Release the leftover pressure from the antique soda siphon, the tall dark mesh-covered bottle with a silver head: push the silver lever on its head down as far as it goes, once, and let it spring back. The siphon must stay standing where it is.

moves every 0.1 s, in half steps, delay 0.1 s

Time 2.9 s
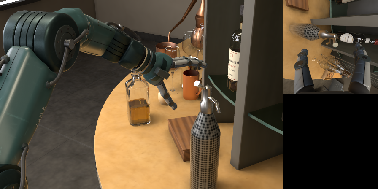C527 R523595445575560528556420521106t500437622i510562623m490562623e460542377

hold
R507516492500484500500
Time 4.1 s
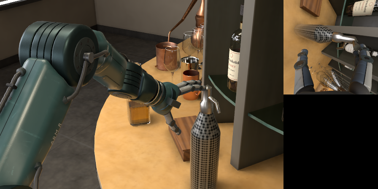C527 R524611441564560548548420536106t500437622i510570619m490562623e468544369

Ri500488506
Ri500485507
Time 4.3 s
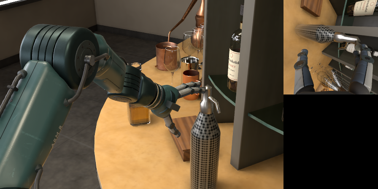C527 R524612440564560548548420536106t500436622i510572619m490562623e468545369

Ri500483507
R499506497i500481508
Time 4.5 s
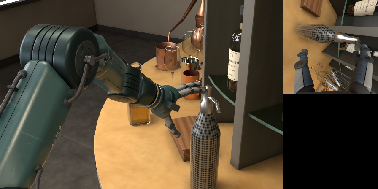C527 R524612441564560548548420536106t500436622i510572619m490562623e468545369

R500516496i500480508
R498526495i500479508
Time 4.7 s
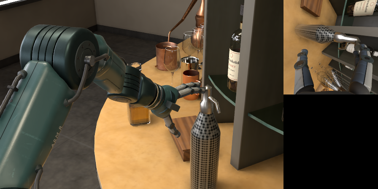C527 R524612441564559549548419536106t500436622i510571619m490562623e468545369

R496530494i500476509
R498530495i500473509
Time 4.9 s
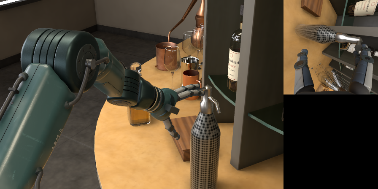C527 R523614440565559549547419535106t500436622i510574618m490562623e469546369

R500524496i500468511
Ri500463514
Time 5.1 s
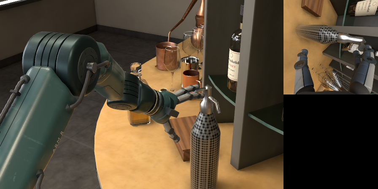C527 R523615440565558549547419535106t500436622i510579614m490562623e469548369

Ri500458515
Ri500454515
R500516496i500451515
R500522496i500447514
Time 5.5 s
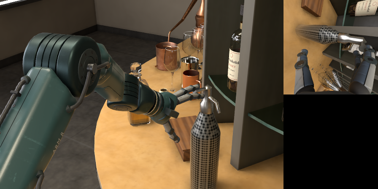C527 R523615440565558549547419534106t500436622i510579614m490562623e469548369

R498528495i500444514
Ri500441514
